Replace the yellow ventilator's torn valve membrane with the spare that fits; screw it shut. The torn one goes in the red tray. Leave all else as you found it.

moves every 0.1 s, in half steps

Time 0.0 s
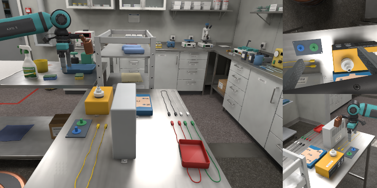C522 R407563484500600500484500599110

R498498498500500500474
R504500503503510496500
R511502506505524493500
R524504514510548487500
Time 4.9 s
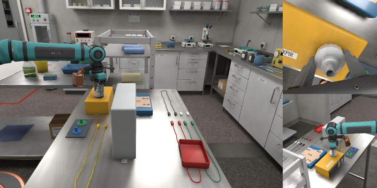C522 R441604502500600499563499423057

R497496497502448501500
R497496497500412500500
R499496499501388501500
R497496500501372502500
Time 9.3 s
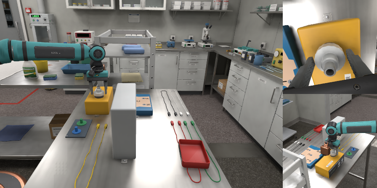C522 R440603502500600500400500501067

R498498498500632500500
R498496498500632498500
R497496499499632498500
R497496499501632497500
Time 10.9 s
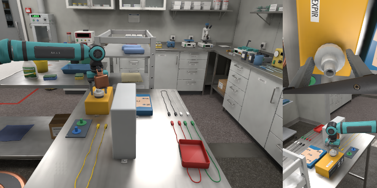C522 R440603502500600500594500534067

R498498499500500500481
hold
hold
hold
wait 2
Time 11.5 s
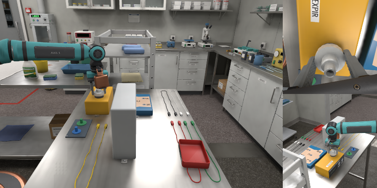C522 R440603502500600500594500534057

R499496497500476500500
R499496497500448500500
R499496497500414500500
R499496497500390500500
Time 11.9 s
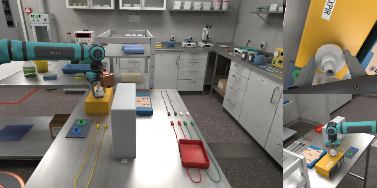C522 R440603502500600500576500566057

R498496499500374500500
R499496499500368500500
R499496498500368500500
R499496498498368501500
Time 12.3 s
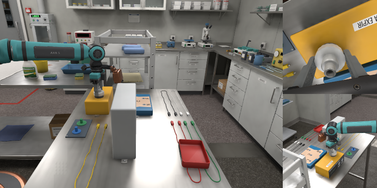C522 R440603502500600500503500600057

R500496498498368500500
R500496500498368500500
R500496500498368499500
R500496500498368499500
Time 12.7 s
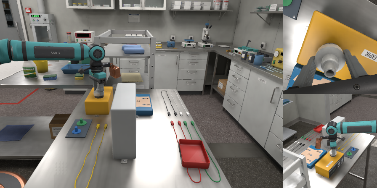C522 R440603502500600500428500570057

R500496500500368500500
R500496500500368500500
R500496500500368500500
R498496500500368500500
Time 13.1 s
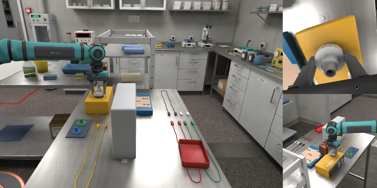C522 R440603502500600500400500493057

R498496500500368500500
R498496500500368500500
R498496499500368500500
R497496501500368500500
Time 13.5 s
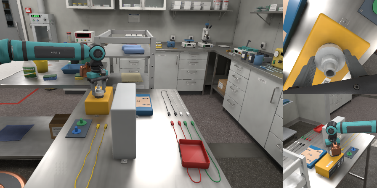C522 R441603502500600500438500422057

R497496500500368500500
R497496499500372500500
R497496499500392500500
R498496500500416500510
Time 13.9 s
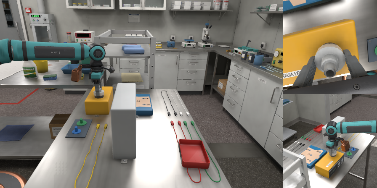C522 R441603502500600500508500400057

R498496500500452500500
R498498500500478500500
R498498498
R499498498500504500500
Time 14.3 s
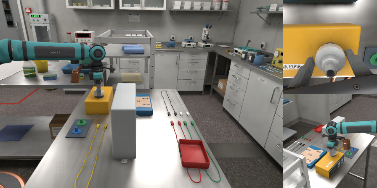C522 R440603502500600500523500403067

R499496498500524500500
R499496498500550500500
R498498498500584498500
R498498498500610498500
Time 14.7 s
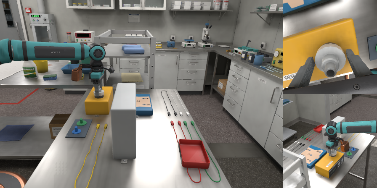C522 R441603502500600500487500401067

R498498498500626498500
R498496498500632500500
R497498499502632499500
R499496498502632499500
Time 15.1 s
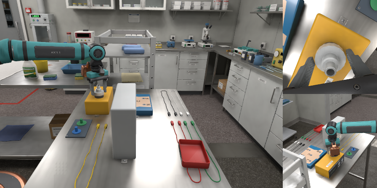C522 R440603502500600499419500442067

R497496497501632498500
R499496497501632498500
R499498497501632498500
R498498498502632498500
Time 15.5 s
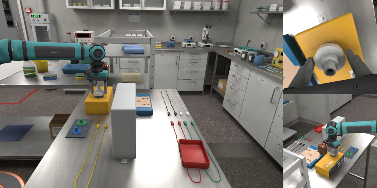C522 R441603502500600499402500521067

R498498498502632500500
R497496499502632499500
R499496498500632500500
R499498499499632499500
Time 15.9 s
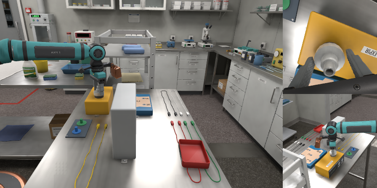C522 R441603502500600500450500587067

R497498498498632499500
R496498498501632498500
R498496498500632498500
R498496498500632498500
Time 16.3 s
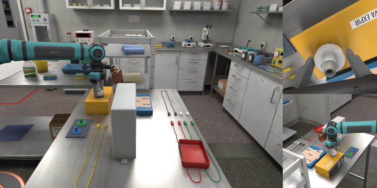C522 R440603502500600500531500595067

R500498498500632500500
R497498499500628500500
R499498498500608500500
R499498499500582500500
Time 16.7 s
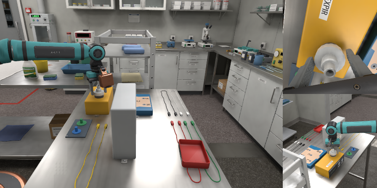C522 R440603502500600500588500548067

R498496499500548500500
hold
hold
R499498497500500500481
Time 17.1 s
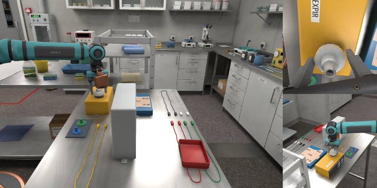C522 R440603502500600500594500534066

hold
hold
hold
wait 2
R499498497500476500500
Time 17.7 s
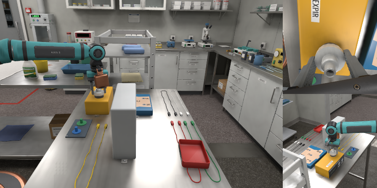C522 R440603502500600500594500535057

R499498497500450500500
R499498497500414500500
R499498497500388500500
R500498497500372500500
